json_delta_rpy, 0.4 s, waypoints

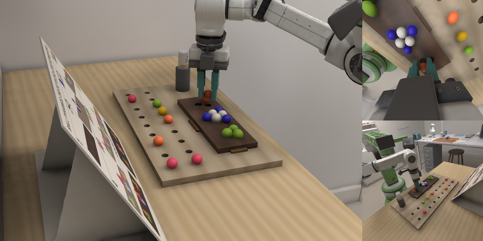R 768 26 68, 0 0 -100, 96 -29 0, 23. Camera 954 1120 532, -10 -89 -44, -99 10 1

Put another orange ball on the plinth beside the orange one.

{"arm": {"position": {"x": 0.1, "y": -0.5, "z": -4.5}, "rotation": {"roll": -0.1, "pitch": 0.1, "yaw": 0.0}, "grip": 0.21}}
